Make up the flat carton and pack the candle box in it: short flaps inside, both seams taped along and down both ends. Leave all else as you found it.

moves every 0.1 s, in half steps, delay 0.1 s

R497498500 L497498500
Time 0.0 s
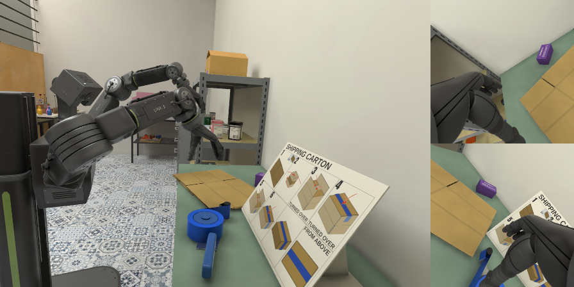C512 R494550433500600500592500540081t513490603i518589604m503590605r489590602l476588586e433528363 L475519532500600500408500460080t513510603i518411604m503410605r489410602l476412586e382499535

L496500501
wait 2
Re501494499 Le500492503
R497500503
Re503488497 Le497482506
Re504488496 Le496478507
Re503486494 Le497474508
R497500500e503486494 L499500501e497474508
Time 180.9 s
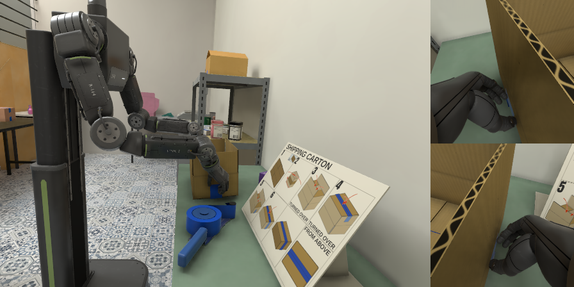C512 R505587464474585546596527504029t512519604i518559606m504560606r490561602l477563592e424533416 L494587535490585448408473473031t513483605i518439606m504440605r490439602l477437592e402536553

R501498479i500503500e503498489 L493496518t503499500
R500496480500500500500i499501500 L494494517
R499496487t502500500i499500500 Lt500499500i499500500
Rt493501500i499499500 Lt497500499i498497500
Rt490501500 Li498496501
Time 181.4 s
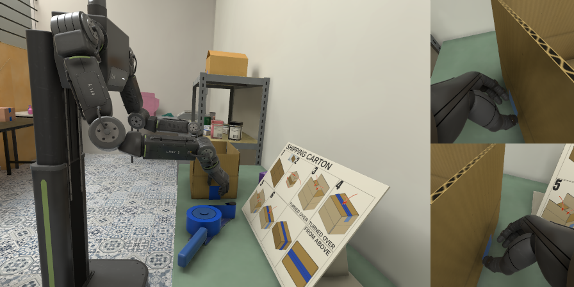C512 R505587461474585546596527504032t523516605i518562606m504560606r490561602l477563592e424533414 L493587538490584447407472474028t516482605i520443605m504440605r490439602l477437592e401535555

hold
R499494496t495498500i500503500m500503500r500503500l500503500 L497492503501502499500t499500500i499498500
R500472480499498499500t498492500i500508500m500509500r500508500l500507500 L494458523508506494500
R501444465497496494500t499486500i500514500m500514500r500513500l500514499 L490416541517512489500
R497422463491488486500t500483500i500517500m500517500r500516500l500516497 L487382541531524477500
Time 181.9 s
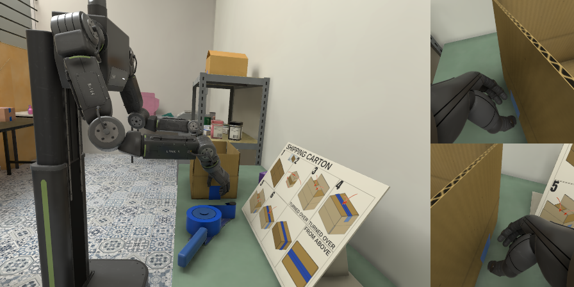C512 R506585460474585546596527505040t513514605i518566606m504566606r490566602l477567592e424533413 L493584540490586449407474475030t513482604i518440605m504440605r490439602l477437592e401535556

R489410475486478475500t500484500i500515500m500515500r500514500l500513496 L487366527544534467500
R483406486479470468500r500510500 L487360513552542459500
R480406494476468462500 L487360504555544456500
R480406497474466461500l500501500 L483366494554548457500
R479406499474466461500l500499501 L476378479548550460500
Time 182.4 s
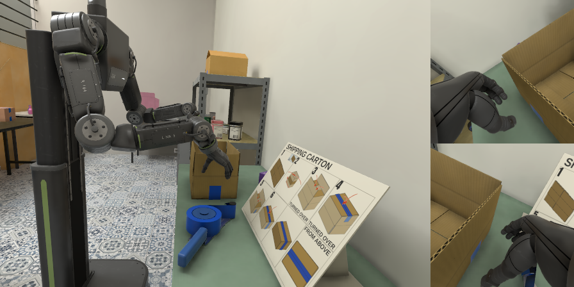C512 R504568455485594532598510518075t512495605i518583606m504583606r490583602l477583588e421531404 L492558546504598479400503495030t513482604i518439605m504440605r490439602l477437592e395532567

R479408499474464461500l500500501 L462406442534556466500
R479408499476464459500l500501500 L446434404518564473500
R480408497476466459500 L433458374504570482500
R480412497477468463500 L429472367497570486500
R484436499484476473500 L446482398496552490500
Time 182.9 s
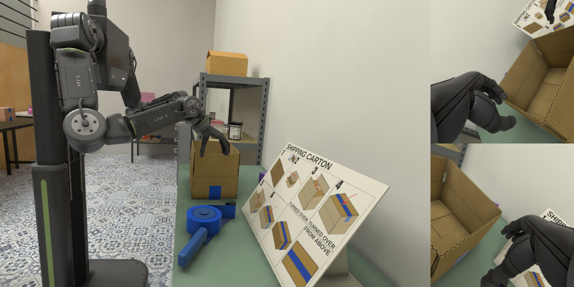C512 R501549454507599513591488541075t512495605i518583606m504583606r490583602l477583588e419528395 L483542531519598492409521536030t513482604i518439605m504440605r490439602l477437592e391527575

R490464499 L466490441
R494486500497494494500
L494498492499506501500
L497500497499502501500
hold
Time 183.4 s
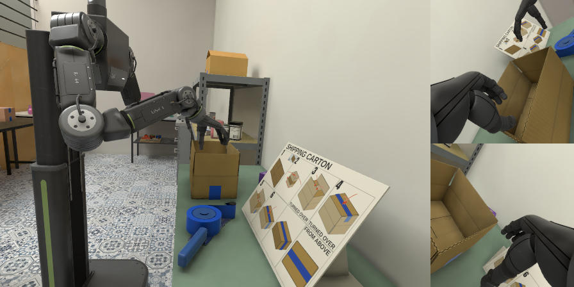C512 R500543454515598509585483549075t512495605i518583606m504583606r490583602l477584588e420526391 L478541521521597487418524552030t513482604i518439605m504440605r490439602l477437592e390526577

B503499504
B512498516
B526496532
B539495548
B547494559
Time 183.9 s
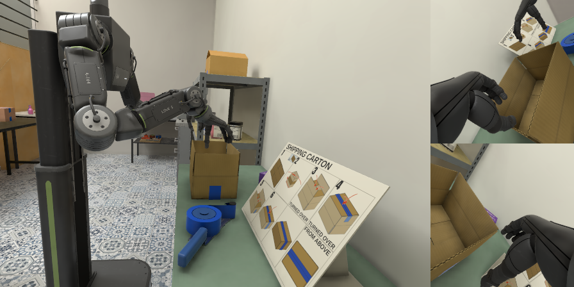C512 R507542461515598510582482554075t512495605i518583606m504583606r490583602l477584588e429526393 L481540527522597488415525546030t513482604i518439605m504440605r490439602l477437592e391526577

B551494564
R501500501 B551494564
B547494558
B538495548
B527496533
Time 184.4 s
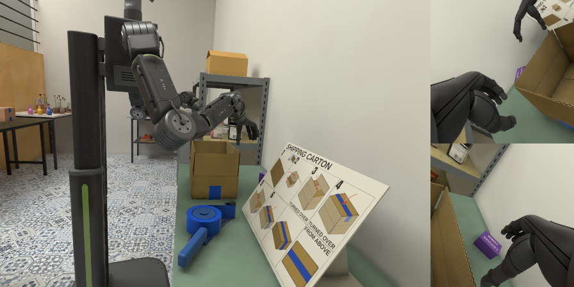C512 R536544491512599513568483571075t512495605i518583606m504583606r490583602l477584588e472526407 L496541550523597493407524526030t513482604i518439605m504440605r490439602l477437592e394526579

B513498516
hold
hold
hold
hold
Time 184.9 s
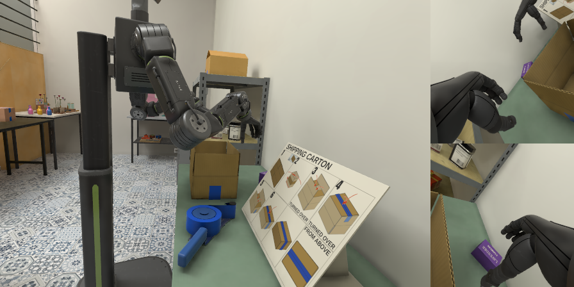C512 R538543497512598513565482574075t512495605i518583606m504583606r490583602l477584588e483526412 L496540554524597494406524522030t513482604i518439605m504440605r490439602l477437592e395526579

hold
hold
hold
hold
hold
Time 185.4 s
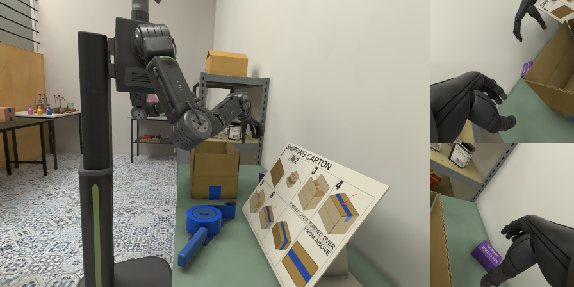C512 R539543498511599513565483574075t512495605i518583606m504583606r490583602l477584588e483526413 L497541555523597494406524522030t513482604i518439605m504440605r490439602l477437592e395526579

hold
hold
R547502521496508504500
R591504542490514510500
R630506562486520514500
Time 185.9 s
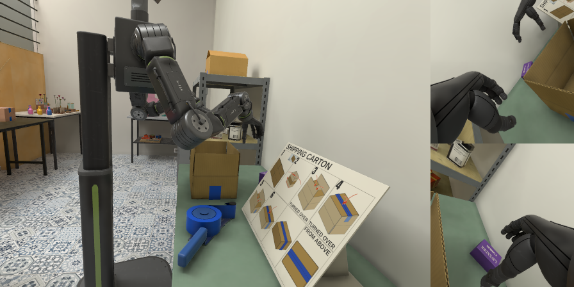C512 R542544499511599512567484573075t512495605i518583606m504583606r490583602l477584588e484526414 L497541555523597494406524522030t513482604i518439605m504440605r490439602l477437592e395526579

R643508569485520516500
R633520564486520514500
R615538555489518511500
R581570538492514506500
R550604521
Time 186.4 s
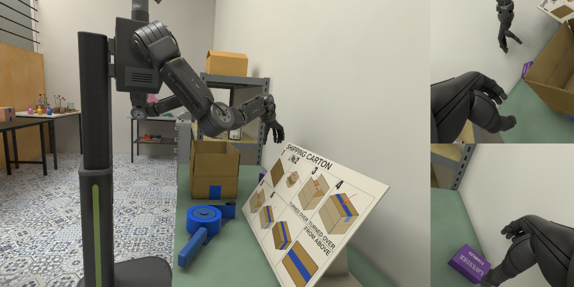C512 R568548511500600502577499564075t512495605i518583606m504583606r490583602l477584588e501520437 L497541555523597494406524522030t513482604i518439605m504440605r490439602l477437592e395526579

R524634510497504500500
R508644503
R500610500
R497564497
hold
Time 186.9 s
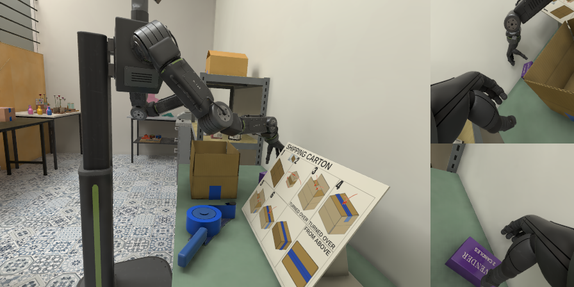C512 R573572513499600500578501562075t512495605i518583606m504583606r490583602l477584588e501519448 L497541555523597494406524522030t513482604i518439605m504440605r490439602l477437592e395526579

R497508497
hold
hold
hold
R499526499
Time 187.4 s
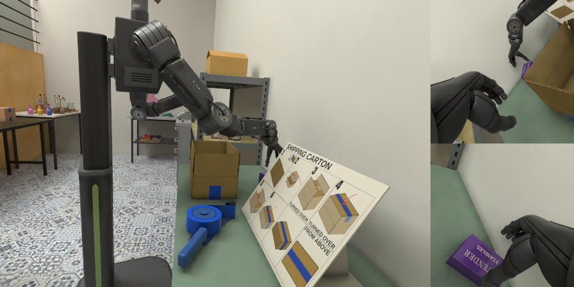C512 R573574513500600500578500562075t512495605i518583606m504583606r490583602l477584588e500520448 L497541555523597494406524522030t513482604i518439605m504440605r490439602l477437592e395526579

R497552497
R497572497
R497574497
R497568497
R497556497
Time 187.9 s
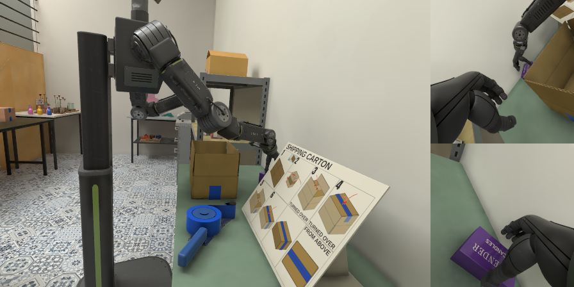C512 R573585513500600500578500562075t512495605i518583606m504583606r490583602l477584588e500520452 L497541555523597494406524522030t513482604i518439605m504440605r490439602l477437592e395526579

R497538497
hold
hold
hold
hold
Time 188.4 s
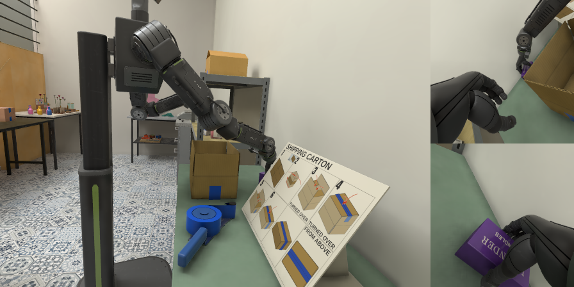C512 R573591513500600500578500562075t512495605i518583606m504583606r490583602l477584588e500518457 L497541555523597494406524522030t513482604i518439605m504440605r490439602l477437592e395526579

Rt500502500i500498500m500498500r500498500
Rt500504500i500496500m500496500r500496500l500498501
Rt500504500
Rt500504500i500497500m500496500r500496500
Rt500504500i500497500m500496500r500496500l500498501
Rt500504500i500497500m500496500r500496500l500498501
Rt500503500i500497500m500496500r500496500l500498501
Rt500503500i500497500m500495500r500496500l500496501
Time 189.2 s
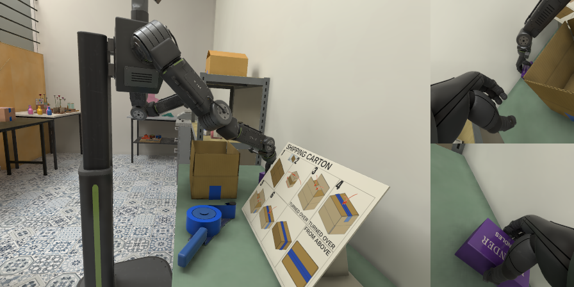C512 R573591513500600500578500562061t513502605i518577606m504576606r490576602l477581590e500518457 L497541555523597494406524522030t513482604i518439605m504440605r490439602l477437592e395526579

Rt500503500i500497500m500495500r500496500l500496502
Rt500503500i500497500m500495500r500496500
Rt500503500i500497500m500495500r500495500l500494501
Rt500498500i500497500m500500499r500495500l500493501
Ri500497500r499500500
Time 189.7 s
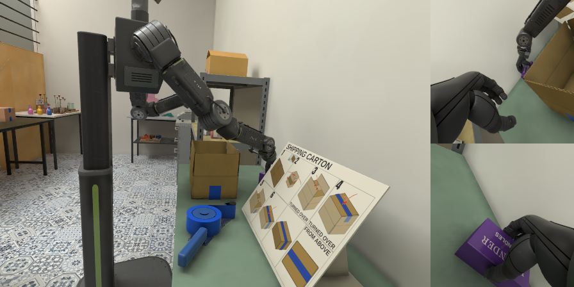C512 R573591513500600500578500562054t513505605i518572606m504571606r490571602l477574592e500518457 L497541555523597494406524522030t513482604i518439605m504440605r490439602l477437592e395526579

Rt500499500i500497500r500501500l500495500
Rt500499500i500496500l500496500
Ri500501500l500499500
Rt500506500i500499499m500498500r500499500
Rt500513500i500496499m500497500
Rt500516500i500493500m500496500r500498500
Ri500493500
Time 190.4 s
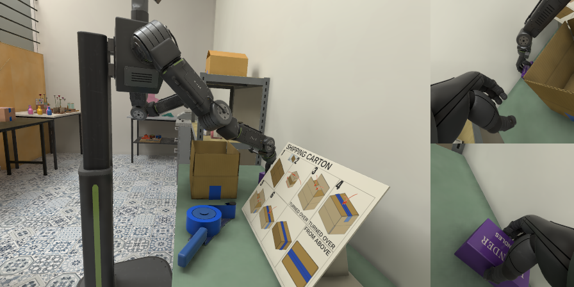C512 R573591513500600500578500562053t513505605i518570605m504570605r490570602l477569592e500518457 L497541555523597494406524522030t513482604i518439605m504440605r490439602l477437592e395526579

Rt500515499i500491500m500494500l500499500
Ri500490499r500498500
hold
Rm500495499
Ri500492499l500499500
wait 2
R496446499
R493394499500498497500
R482350496501490490500
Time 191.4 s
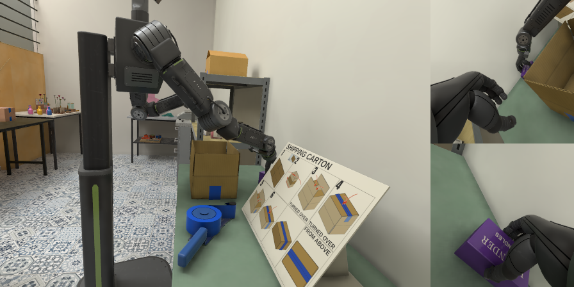C512 R573588513500600500578500562052t513505605i518569605m504569605r490569603l477568592e500518456 L497541555523597494406524522030t513482604i518439605m504440605r490439602l477437592e395526579

R466334492500484483500
R453330490501478479500
R449330492500476477500
R446334492500474477500
R443342492500472477500
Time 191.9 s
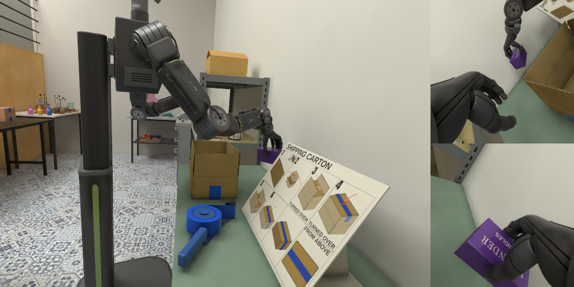C512 R567556512512599501570491571052t513505605i518569605m504569605r490569603l477568592e497523439 L497541555523597494406524522030t513482604i518439605m504440605r490439602l477437592e395526579

R426364495500468483500e514482446
R405392496497464492500
R378430501496458501500e515476445
R356460504494454511500e527460436
R339482506492450517500e538440431
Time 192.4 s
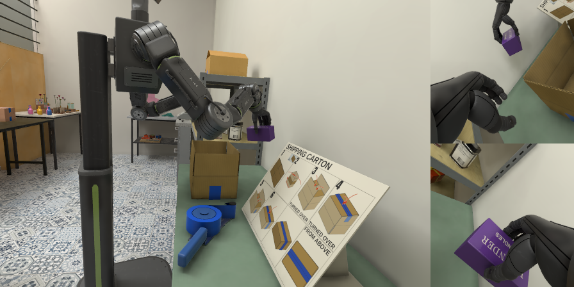C512 R550534512520598504551486585052t513505605i518569605m504569605r490569603l477568592e499520428 L497541555523597494406524522030t513482604i518439605m504440605r490439602l477437592e395526579

R332492505490450521500e544434442
R330496504489450523500e541436459
R333502504490450524500e538444476
R353520504492456520500e523468489
R378540503494464517500e506492497
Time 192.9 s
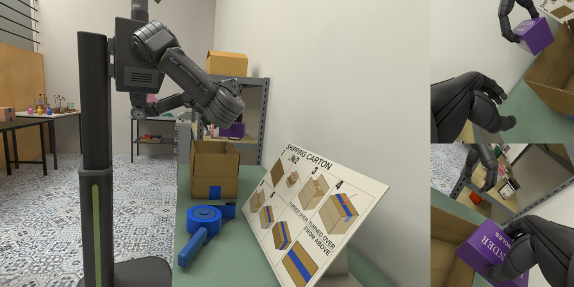C512 R517533513507600502520497598052t513505605i518569605m504569605r490569603l477568592e506509418 L497541555523597494406524522030t513482604i518439605m504440605r490439602l477437592e395526579

R419538502496476513500e496506501
Rt499516499i499492500r500498499l501499500
hold
hold
hold
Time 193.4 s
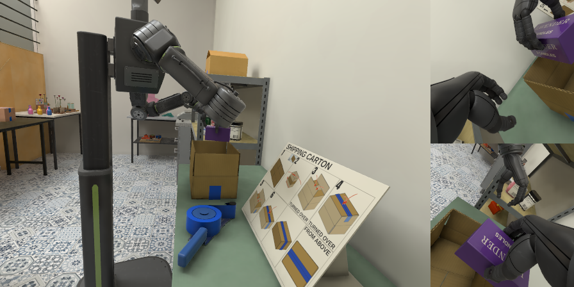C512 R505538514500600500507500600052t513505605i517569606m503569605r490569602l477568592e507508417 L497541555523597494406524522030t513482604i518439605m504440605r490439602l477437592e395526579

hold
R494534500500498500500
R493572501500494500500
R493614501
R496636499
R497650497
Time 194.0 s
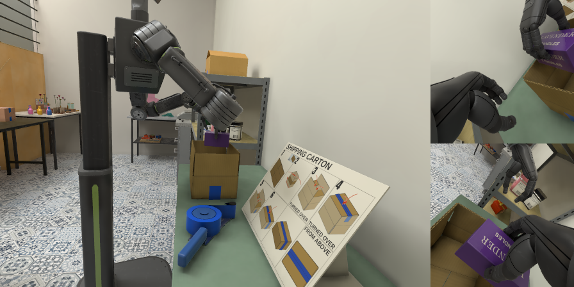C512 R504547514499600500505500600052t513505605i517569606m503569605r490569602l477568592e504511417 L497541555523597494406524522030t513482604i518439605m504440605r490439602l477437592e395526579

R497656497
R497654497
R497648497
R497620497
R497588497l499499500
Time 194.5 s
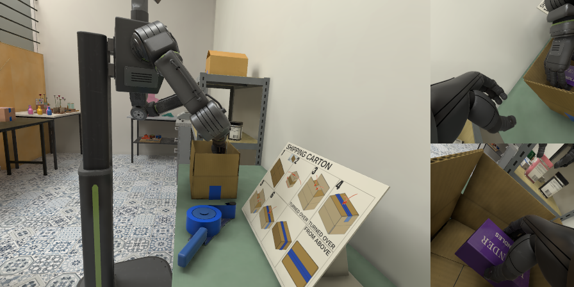C512 R504578514499600500505500600052t513505605i517569606m503569605r490569602l477568592e496520419 L497541555523597494406524522030t513482604i518439605m504440605r490439602l477437592e395526579

R497550497
hold
hold
Rl500498500
hold
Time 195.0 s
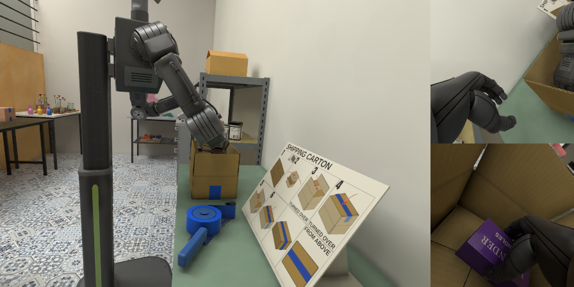C512 R504589514499600500505500600052t513505605i517569606m503569605r489569602l476568592e493523421 L497541555523597494406524522030t513482604i518439605m504440605r490439602l477437592e395526579

hold
R500500500t499508500i500496500m500498500r500499500l500499500
Rt500501500i500500501m500500501r500501500l500501500
Rt500499500i500501500m500501500
R499500499t500499500i500502500m500502500r500502500l500502500
Rt500498500i500502499m500503499r500503500l500503500
Rt500498500i500503500m500503500r500504500l500503500
Rt500493500i500508500m500509500r500510500l500509499
Rt500495500i500508500l500510498
Rt500498500
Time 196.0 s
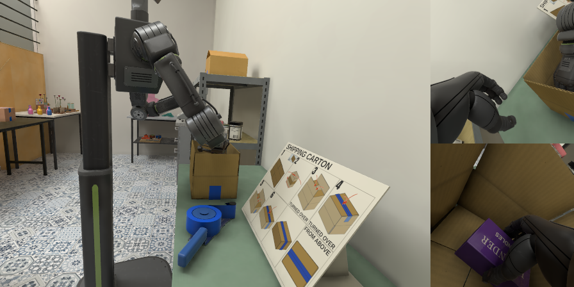C512 R504589514499600500505500600065t513499605i517576606m503576605r489577602l476576591e493523421 L497541555523597494406524522030t513482604i518439605m504440605r490439602l477437592e395526579

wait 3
Rl500501500
hold
R499482499
R499450499
R499412499
R499376499
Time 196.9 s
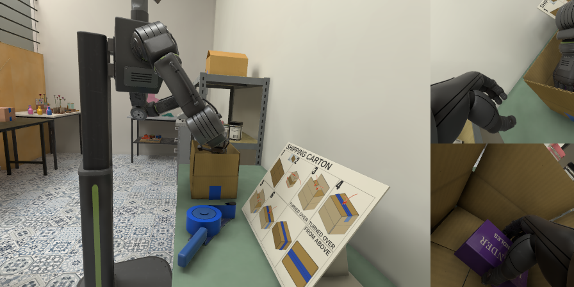C512 R504587514499600500505500600069t513498605i517580606m503580605r489581602l477580590e494522420 L497541555523597494406524522030t513482604i518439605m504440605r490439602l477437592e395526579

R499352499
R499340499
R497334500e548452494
R499334499e551448503
R497360500
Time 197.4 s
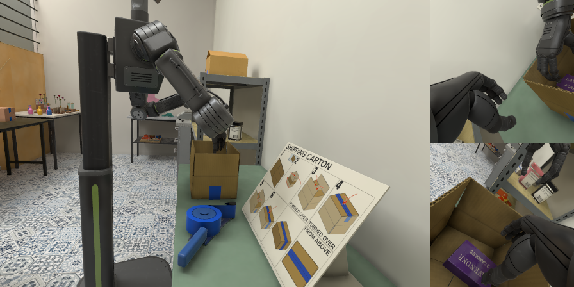C512 R504560514500600500505500600069t513498605i517580606m503580605r489581602l477580590e500515416 L497541555523597494406524522030t513482604i518439605m504440605r490439602l477437592e395526579

R497410497
hold
R499484499500500500500
R499494499
hold
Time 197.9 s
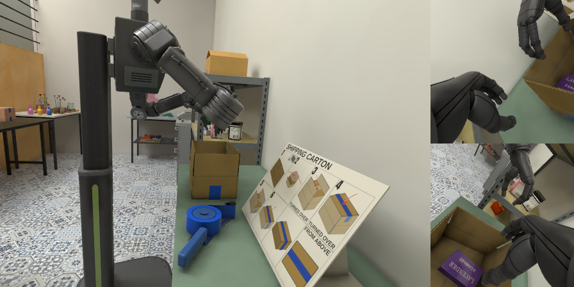C512 R504542514500600500505500600069t513498605i517580606m503580605r489581602l477580590e506509417 L497541555523597494406524522030t513482604i518439605m504440605r490439602l477437592e395526579

B499500499
B492502491
B478505475
B462509458
B451512445
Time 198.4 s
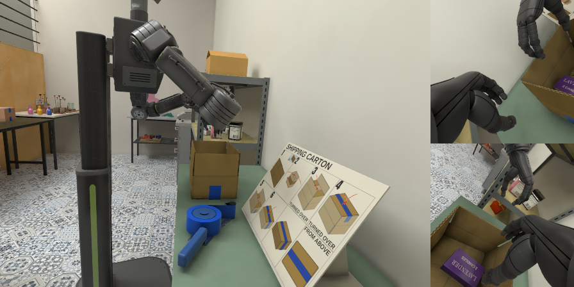C512 R503542511499600500508500600069t513498605i517580606m503580605r489581602l477580590e500509413 L497541552523597493406524525030t513482604i518439605m504440605r490439602l477437592e394526579

B445514439
B444514438
B449512443
B460510454
B474506470
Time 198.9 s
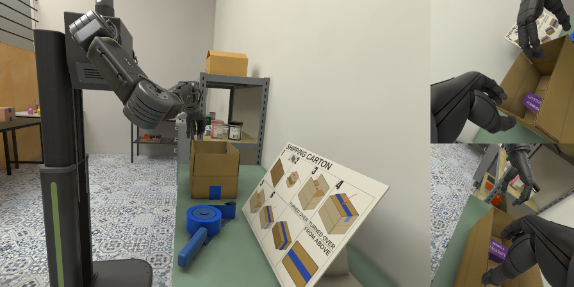C512 R476541487500600500529500596069t513498605i517580606m503580605r489581602l477580590e456509393 L479540529522597489414524544030t513482604i518439605m504440605r490439602l477437592e387526577

hold
hold
hold
hold
hold
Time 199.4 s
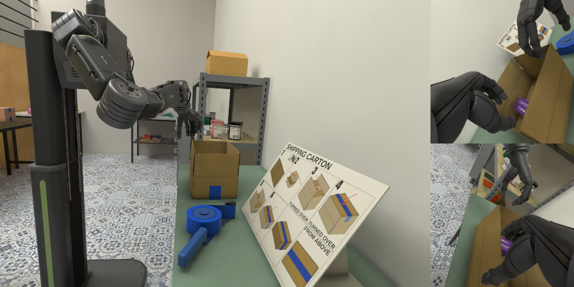C512 R472542483500600500534500594069t513498605i517580606m503580605r489581602l477580590e444509390 L476541524521597488416524549030t513482604i518439605m504440605r490439602l477437592e386526577

hold
hold
hold
hold
R500500500
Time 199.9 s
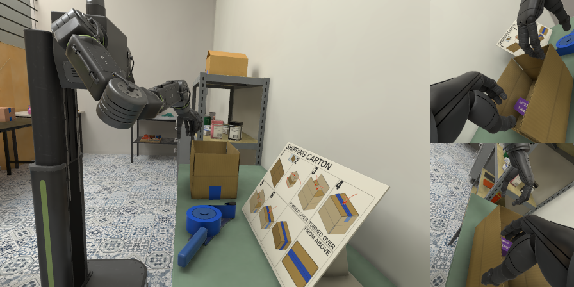C512 R471542483500600500534500594069t513498605i517580606m503580605r489581602l477580590e444509390 L476541524521597488416524549030t513482604i518439605m504440605r490439602l477437592e386526577

hold
hold
Lt500503500i500497500m500496500r500497500l500497500
Lt500509500i500491500m500491500r500491500l500493500
Lt500514500i500486500m500489500r500489501l500489500
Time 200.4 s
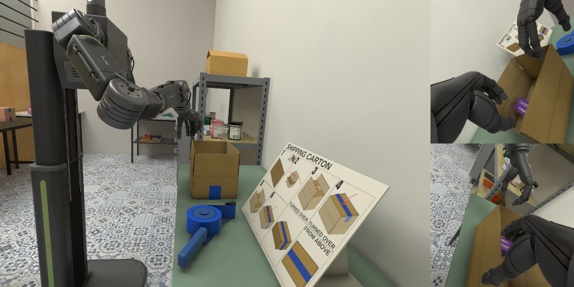C512 R471542483500600500534500594069t513498605i517580606m503580605r489581602l477580590e444509390 L476541524521597488416524549030t513482604i518439605m504439605r490439602l477437592e386526577

Lt500517500i500484500m500487500r500487501l500487498
Lt500517500i500485501m500484501r500485500l500486496
Lt500517498i500482498m500484500r500483499l500485493
Lt500518495i500484495m500480496r500480495l500484492
Lt502517492i500480489m500478490r500478491l500485490
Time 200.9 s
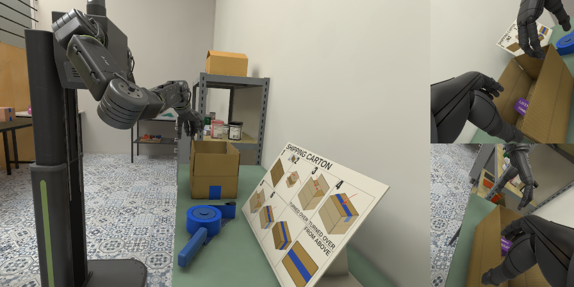C512 R471542483500600500534500594069t513498605i517580606m503580605r489581602l477580590e444509390 L476541524521597488416524549075t513505604i518416606m503418606r490418603l477418588e386526577

Lt501518490i500482488m500481489r500482490l499486489
Lt499515489i500485489m500484489r500484489l497487487
Lt499510491i500493493
Li500495495m500494496r500494495
Lt500502497
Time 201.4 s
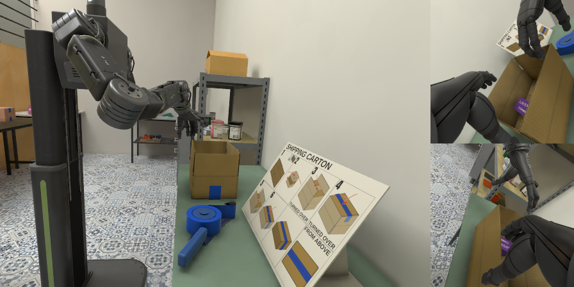C512 R471542483500600500534500594069t513498605i517580606m503580605r489581602l477580590e444509390 L476541524521597488416524549080t513529591i518393593m503392593r490391590l475397573e386526577

R500500500i500499500m500498500r500498500l500498501 L500500497m500499499
R527508504490510504500t500506500i500494500m500493500r500492500l500493502 L527516481500502500500i500499499
R561520512480522509500t500511500i500489500m500488500r500487500l500488502e541494549 L561538459500506500500
R589530518472532514500i500489500m500488500r500487500e565478570 L590558440500508500500
R602536522468536516500t499510500i500489500m500488500r500488500l500489500e577460579 L604568432501508499500
